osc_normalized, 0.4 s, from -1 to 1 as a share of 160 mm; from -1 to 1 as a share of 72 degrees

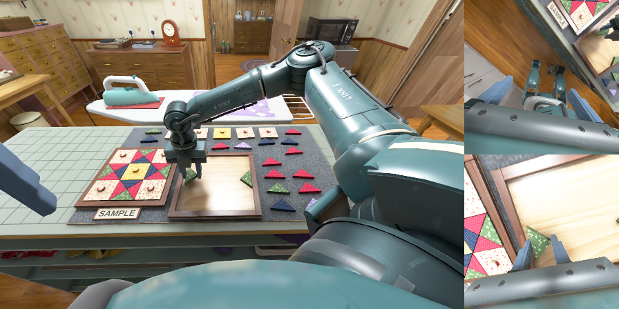R 465 -150 49, 0 1 -100, -56 -83 -1, 36. L 269 106 332, 0 0 -100, 0 -100 0, 110. Base. Head -35 43. Camera 97 -48 470, 60 -42 -68, -58 -82 0

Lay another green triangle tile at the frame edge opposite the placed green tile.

[0.002, -0.002, -0.106, 0.000, 0.000, 0.000, 0.07, 0.000, 0.000, 0.000, 0.000, 0.000, 0.000, -1.00, 0.000, 0.000, 0.000, 0.000, 0.000]
